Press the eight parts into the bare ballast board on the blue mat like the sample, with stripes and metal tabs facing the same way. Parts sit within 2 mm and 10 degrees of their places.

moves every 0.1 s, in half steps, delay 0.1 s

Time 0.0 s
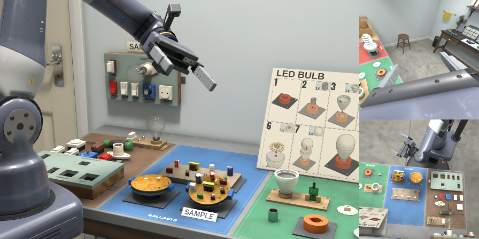C516 R503553505542533416428457446110e432482506

hold
R495506494509506495500
R489514488521516484500
R483522481535530474500
R474532477549544464500
R469536480552554459500
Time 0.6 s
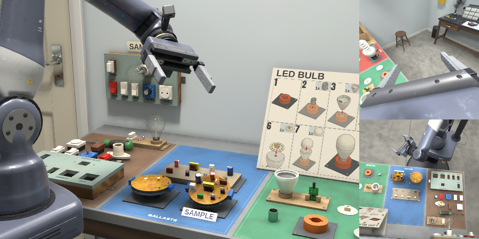C516 R501556502534545417415479453110e431481504

R467536484550558457500
R468532491550562457500
R469530495549566459500
R471526504545568460500
R473522508542570463500
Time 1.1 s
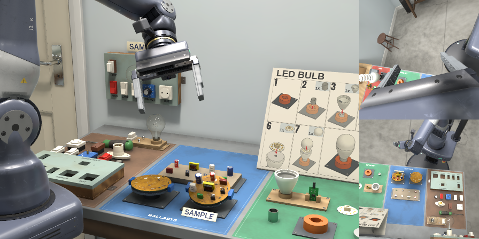C516 R492566499513572432404527509110e427479497

R474520513539572465500
R478516517539574468500
R480512520537576469500
R485508522534578472500
R486504526532578476500
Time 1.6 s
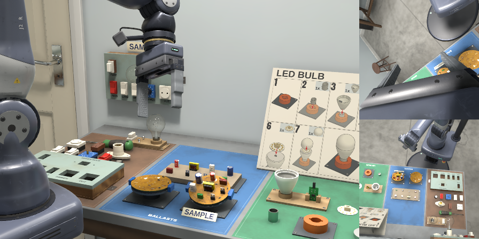C516 R486570504500591458446536576110e422478492

R491500529532578479500
R493496531532582482500
R495492531532584485500
R500488533532584488500
R502486533532582490500
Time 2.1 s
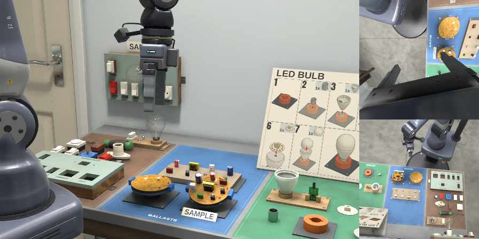C516 R484569512496599489521511597110e416478488

R505482533532584493500
R510476532531582499500
R511472530532582503500
R515468529532582503500
R516464526535582506500
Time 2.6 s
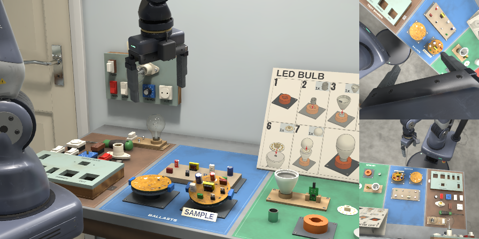C516 R486563520503598521584486553110e409478485

R520460525538580509500
R523456522539578513500
R523454520539578516500
R522458515536568516500
R516464509529550512500
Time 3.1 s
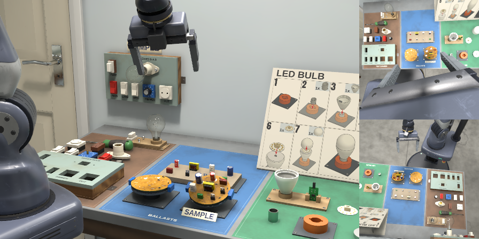C516 R492552526518587547597492478110e402478484

R511478506518530508500
R504490502508512503500
R501498501
R500500500
hold
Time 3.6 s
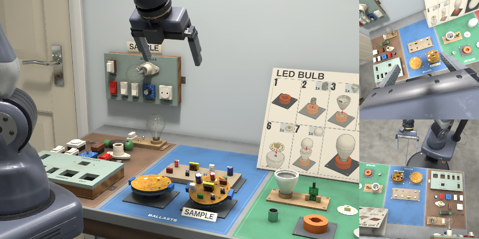C516 R493548528523582553591500460110e399479484

R501504499
R500514500e500512500
R500526500e500528500
R500536500e500540500
R501546499e500542500
R501552499e503542500
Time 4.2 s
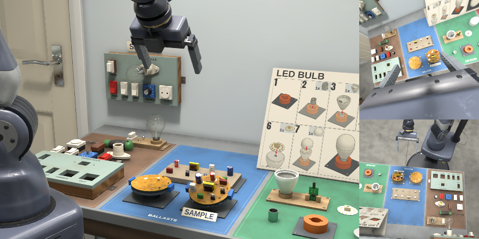C516 R493553528523582553592500460110e400483484

R500548500e503542500
R500542500e500542500
R500540500e500542500
R500542500e500542500
R500540500e500542500
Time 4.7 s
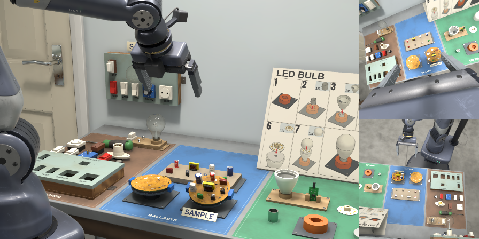C516 R494566528523582553592500460110e400495484

R500540500e500542500
R500540500e500542500
R500542500e500542500
R501542499e500542500
R501542499e500542500
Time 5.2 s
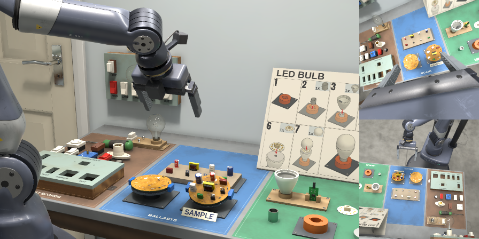C516 R494577528523582553592500460110e400506484

R500540500e500542500
R500536500e497542500
R500526500e496540498
R500514500e497526500
hold
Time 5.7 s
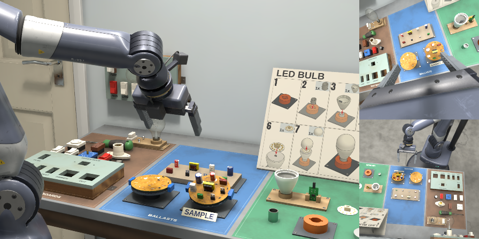C516 R494587528523582553592500460110e400518484

hold
hold
hold
R503502500500500500460
R514502512499500501460
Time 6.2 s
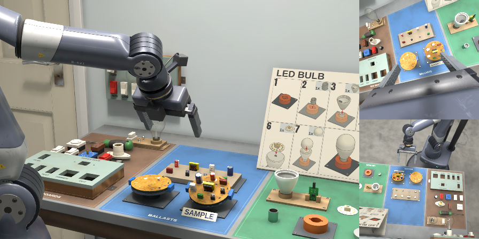C516 R494587528523582553592500460110e399519484

R528500528499500501460
R547500546497500500460
R562500560497500500460
R570502569499500501460
R575502572497500503460
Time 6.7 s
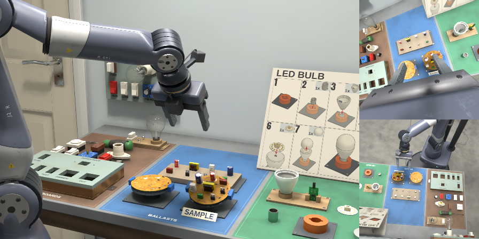C516 R505588539522583551592500460067e411518486

R573508572496500501464
R570522569497500500500
R555550555497500500500
R542576541497498500500
R527594527497500500500
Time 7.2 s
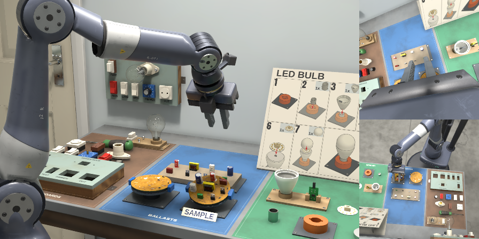C516 R522595557521585548592500460026e434521495

R518600517499500501500
R509598508499500501500
R505594503497500500500
R501580501
R500564500
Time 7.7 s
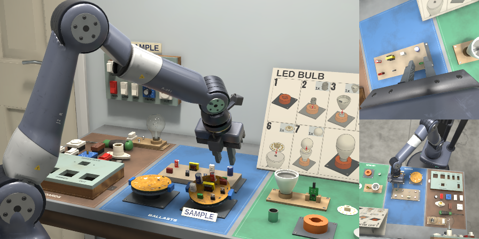C516 R526622561520587546592500461026e448526503

R499546499500500500500
R499532499
R499516499
hold
hold
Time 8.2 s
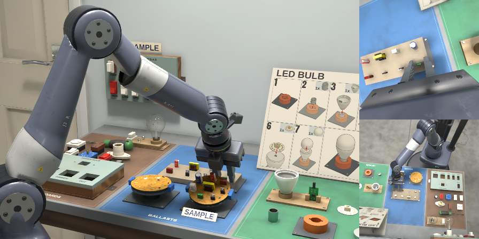C516 R526631561520587546592500461026e454529505

hold
hold
hold
R499498499
hold
hold
R499498499
R497498500500500500474
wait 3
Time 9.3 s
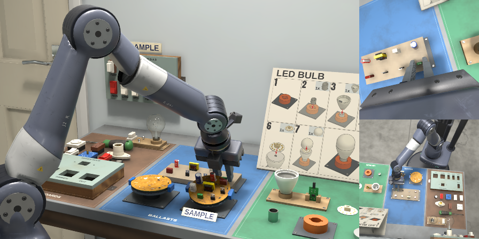C516 R526631561520587546592500461016e453529505

R499496499
R499484499
R499468499
R488446495
R471434488
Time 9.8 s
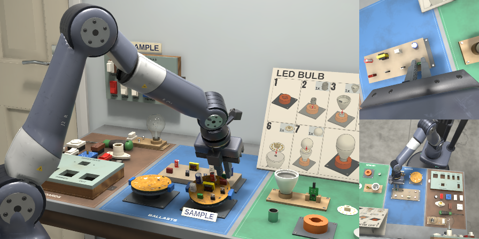C516 R526628560520587546592500461013e452528504

R445438477
R421456469
R409476464
R403490461
R402498462
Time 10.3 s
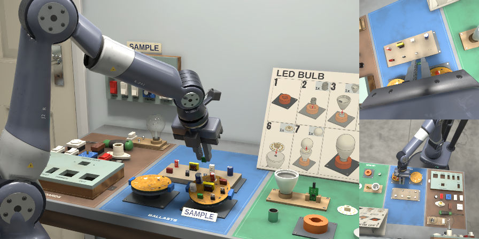C516 R510614554520587546592499461013e433520496

R403500461
R406500461
R409500464
R421506469
R436514474
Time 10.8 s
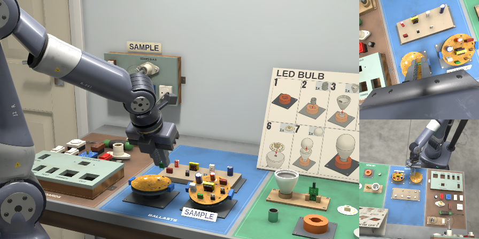C516 R484614544520587546592499461013e409518484

R460524482
R479528492
R493518498
R499506499
hold
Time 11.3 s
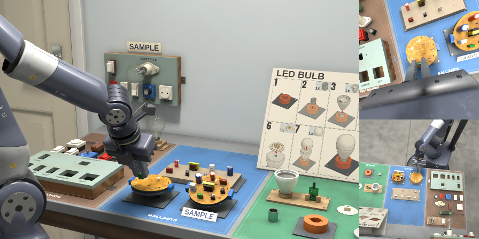C516 R474619540520587546592500461013e403518481

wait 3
R503500500
hold
hold
R500500500
hold
hold
R499510501
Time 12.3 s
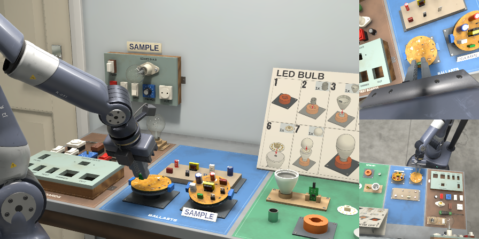C516 R474620540520587546592500461013e403518481

R499518501
R499520501
R501514501
R501508501
R501504499
